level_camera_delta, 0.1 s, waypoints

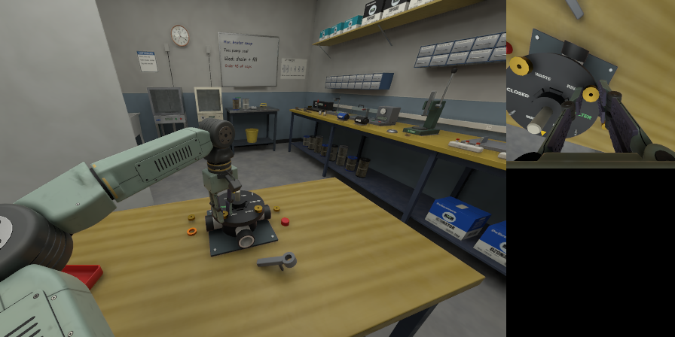R -90 352 435, 0 100 0, -77 0 -63, 24. Base. Camera 469, 0 43 90, 100 0 0

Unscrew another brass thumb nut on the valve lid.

R500501500499466500495 B500499500
